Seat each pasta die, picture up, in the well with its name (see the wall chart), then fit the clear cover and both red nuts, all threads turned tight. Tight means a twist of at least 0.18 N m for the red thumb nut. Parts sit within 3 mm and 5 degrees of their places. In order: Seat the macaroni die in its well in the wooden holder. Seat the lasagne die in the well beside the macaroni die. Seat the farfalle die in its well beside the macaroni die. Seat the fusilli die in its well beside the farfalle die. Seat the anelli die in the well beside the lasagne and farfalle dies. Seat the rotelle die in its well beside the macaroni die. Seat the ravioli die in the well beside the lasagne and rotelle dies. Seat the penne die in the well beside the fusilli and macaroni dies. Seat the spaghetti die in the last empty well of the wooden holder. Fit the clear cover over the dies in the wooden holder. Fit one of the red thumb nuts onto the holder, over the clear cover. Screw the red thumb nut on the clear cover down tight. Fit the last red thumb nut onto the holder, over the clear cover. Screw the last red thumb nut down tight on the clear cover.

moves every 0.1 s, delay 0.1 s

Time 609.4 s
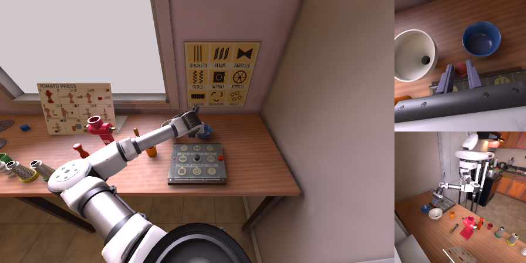C543 R496627382498579562600500503026e427585290 E500543

R468502456499488500500
R468506456499488500500
R470511459499491500500
R474515464499494500500
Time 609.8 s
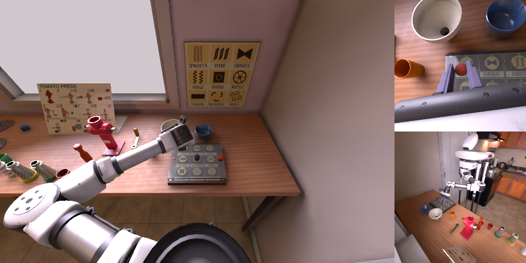C543 R483628364488579561598500520026e419586273 E500543

R483517476
R492515488500498500500
R497510496
hold
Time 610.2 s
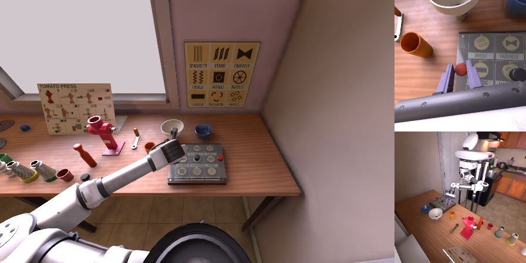C543 R475635354484579560597500526026e416589260 E500543

hold
hold
R499502500
R499504500
R499506501
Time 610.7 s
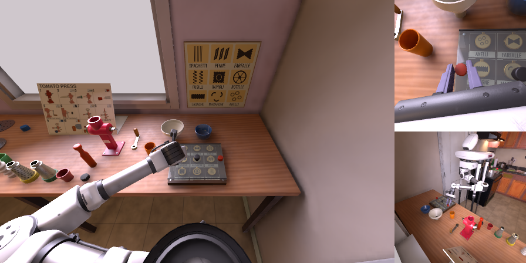C543 R475636353484579559597500526026e416590259 E500543

R499507501
R499509501
R499509501
R499509501
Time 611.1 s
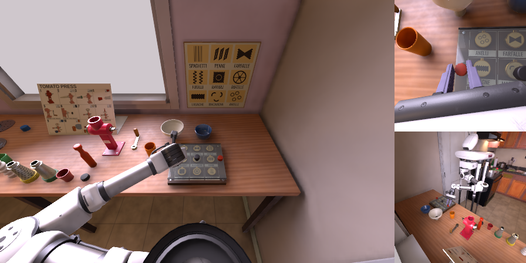C543 R475637353484579560597500526026e416591259 E500543

hold
hold
R498505501
R498501501
R498497501
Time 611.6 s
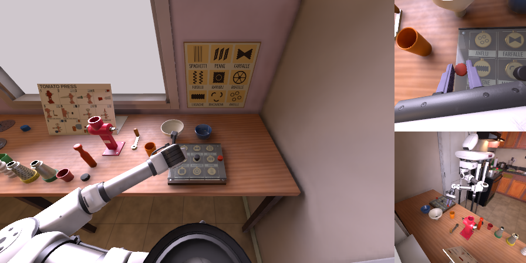C543 R475637353484578560597500526026e416591259 E500543

R499494501
R499493501
hold
hold
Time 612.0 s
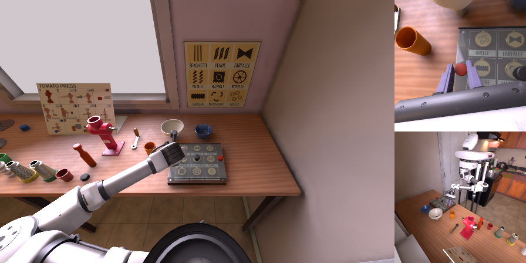C543 R475637353484580559597500526026e416590259 E500543

R498500501
R498505501
R498507501
R498509501
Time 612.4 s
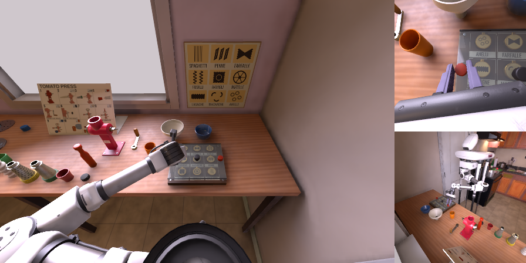C543 R475636353484579560597499526026e416590259 E500543

R498510502
hold
hold
R497500502
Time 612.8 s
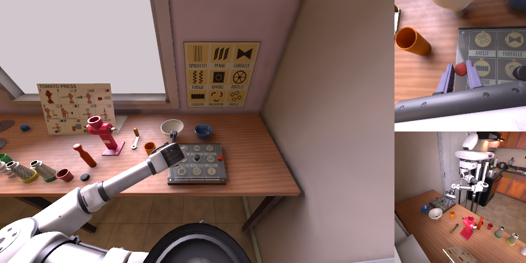C543 R475637353485579560597499526026e416591259 E500543

R497498502
R497496502
R497494502
R497493502
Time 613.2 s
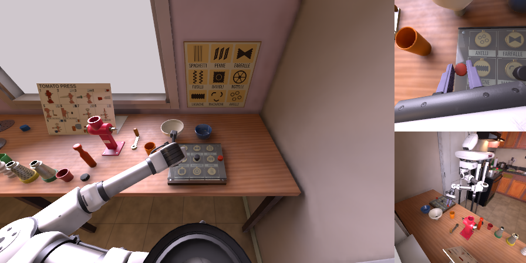C543 R475637353485579559597499526026e416591258 E500543

hold
hold
hold
R497503502
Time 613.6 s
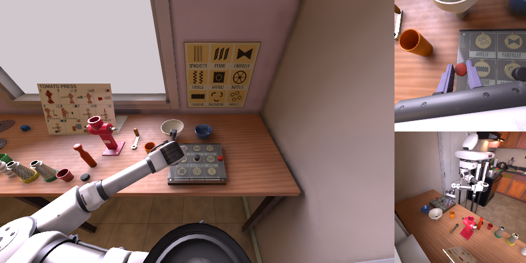C543 R475636353485579559597499526026e416590259 E500543

R497505503
R497507503
R497510503
R497513503
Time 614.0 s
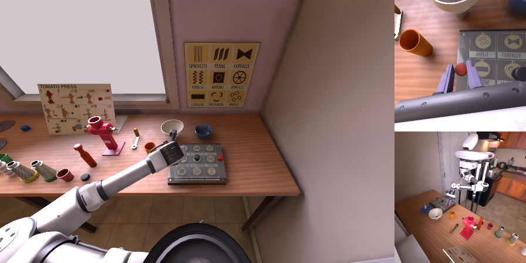C543 R475636354485579560597499526026e416590259 E500543

R496515503
hold
hold
R496505504
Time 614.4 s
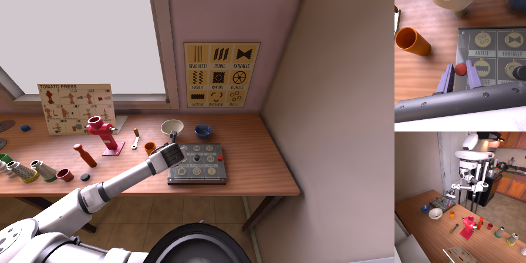C543 R475638354485579560597499525026e416592259 E500543

R496501504
R495497504
R495494504
R495493504
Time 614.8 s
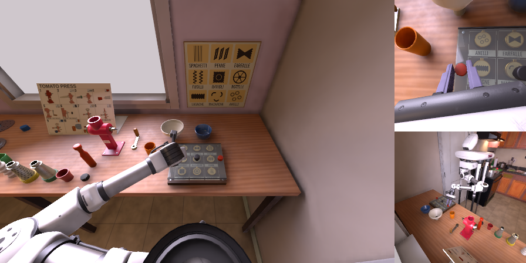C543 R475637353485580559597499526026e416591258 E500543

hold
hold
R496498503
hold
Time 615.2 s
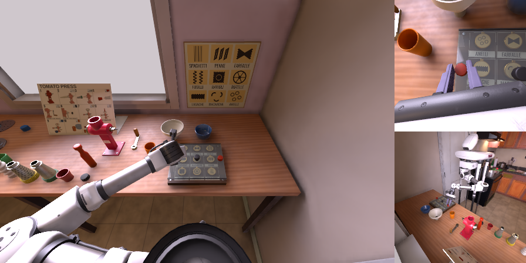C543 R475636353485580559597499526026e416590259 E500543

R496501502
R496503501
R496506501
R496509501
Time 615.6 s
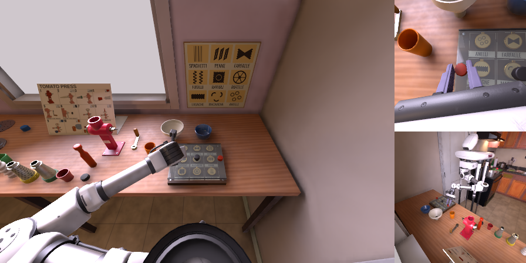C543 R475636353485579560597499526026e416591258 E500543

R496509501
R496512501
hold
R495509501
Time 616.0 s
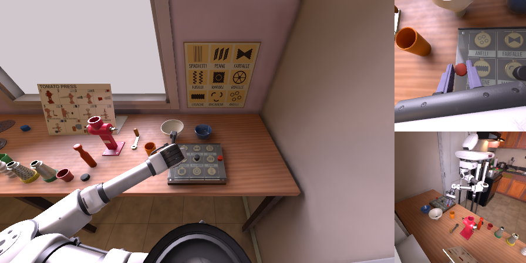C543 R475638353485578561597499525026e416592258 E500543

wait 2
R495505501
R495501501
R495497501
R495494501
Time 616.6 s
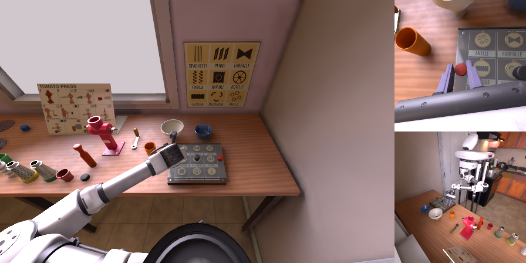C543 R475637353485578560597499525026e416592258 E500543

R495493501
hold
hold
hold
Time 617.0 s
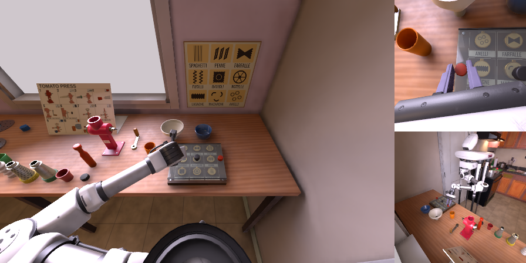C543 R475636353485579559597499525026e416591258 E500543

R496501501
R497503502
R497506502
R497508501e500499501
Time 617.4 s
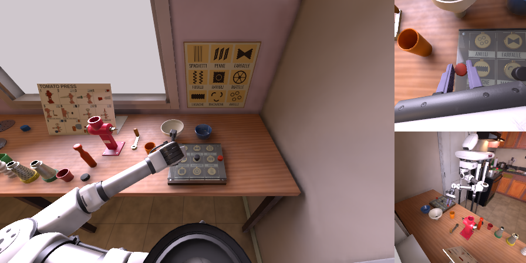C543 R475636353485579559597499526026e416591258 E500543

R497509501
R497511501
hold
hold
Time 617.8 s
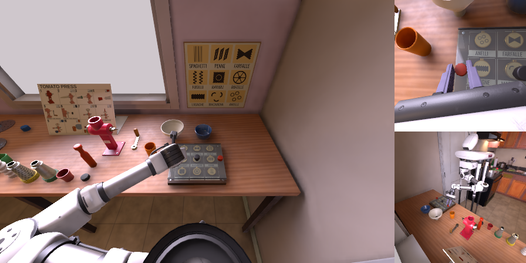C543 R475638353485578560597499526026e416591259 E500543

R497504502
R497501502
R497497502
R497494502
R497493502
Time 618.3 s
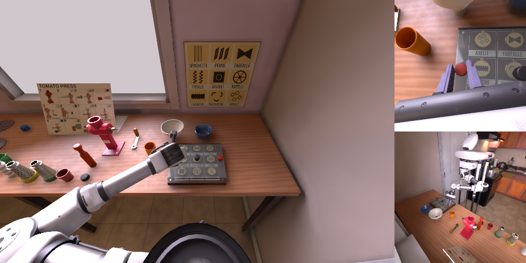C543 R475637353485579559597499526026e416591258 E500543

hold
hold
hold
R497502501
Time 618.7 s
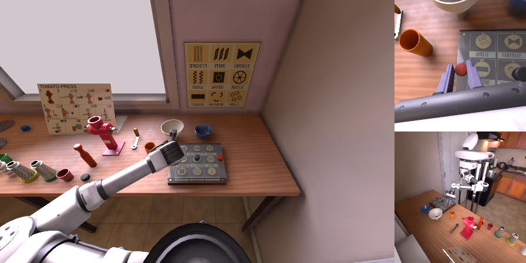C543 R475636353485579559597499526026e416590259 E500543

R495505501
R495507501
R496510501
R496513501
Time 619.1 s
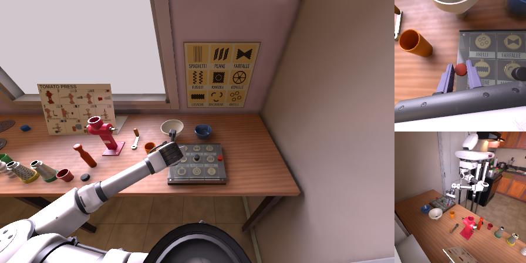C543 R474636354485578561597498525026e416590258 E500543

R496515502
hold
hold
R495512502
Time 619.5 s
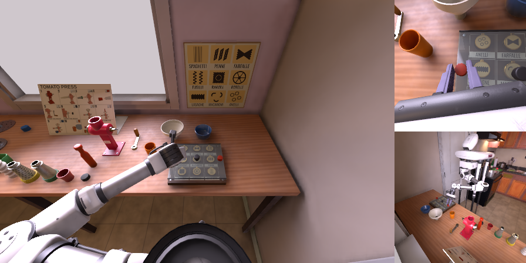C543 R475636354486578561597498525026e416591258 E500543

R494502502
R494497502
R494494502
R494493502
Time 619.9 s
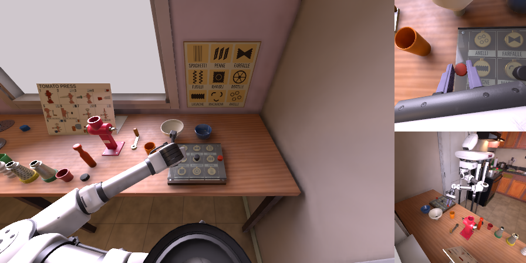C543 R475637353486579559597498525026e416591258 E500543

hold
hold
hold
R496501501
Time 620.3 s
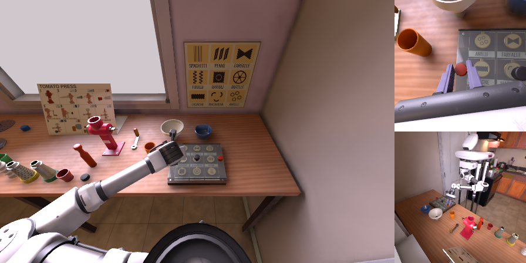C543 R475636353486579559597498525026e416590258 E500543

R497503501
R497505501
R497506501
R497505501
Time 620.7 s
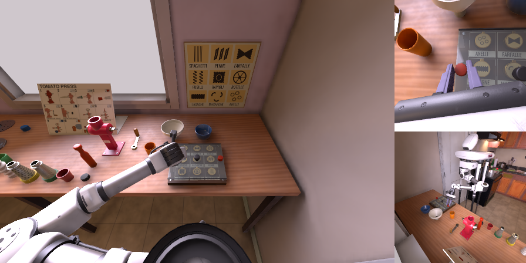C543 R475637353485579560597499526026e416591258 E500543

hold
hold
R497505502499500501521
hold
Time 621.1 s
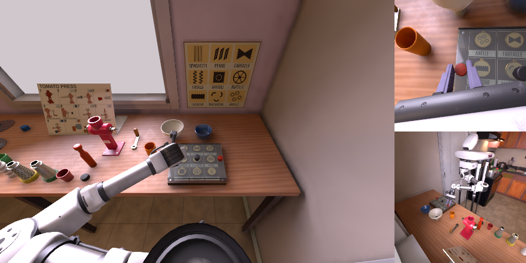C543 R475637353485579560597499526026e416591258 E500543

hold
hold
hold
hold
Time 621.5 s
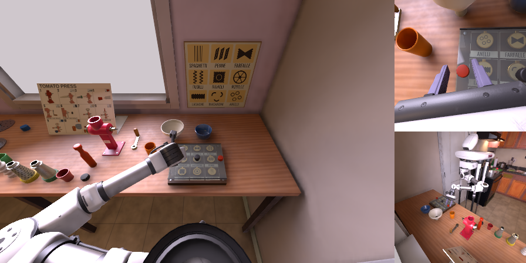C543 R474638354485579559597500526047e416591258 E500543

hold
hold
hold
hold
R500500500497490499500
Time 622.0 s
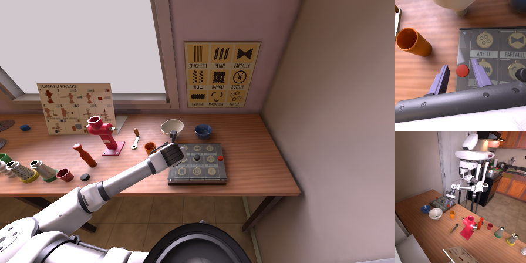C543 R474638354484579559597500526047e416591259 E500543

R499500500494479497500
R499501500490468495500
R497501499488460493500e515495550
R498501497489457491500e514472546
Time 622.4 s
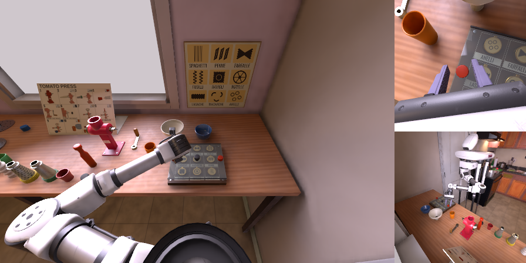C543 R474638353472586543583499556047e419593269 E500543

R499500497491456490500e511457536
R500500497492455488500e509462526
R501500498494455486500
R501501498497456485500
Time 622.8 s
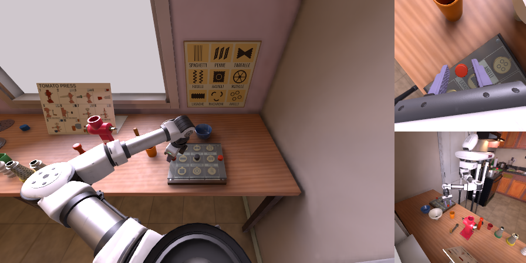C543 R474638352470595511532500595047e424580285 E500543

R502502498499456485500e497497496
R502501499502456486500
R502500500504458487500
R502502500505465488500
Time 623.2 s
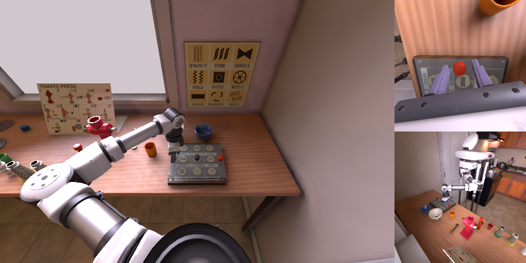C543 R474639352489599497470500595047e424579285 E500543

R501501501504474492500
R501501500502486496500
hold
R500500500
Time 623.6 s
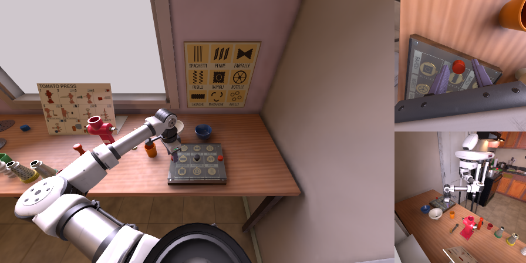C543 R475639352500600500441500581047e421585279 E500543

hold
R500500500
R502504499
R503506498501500500466
R503505499
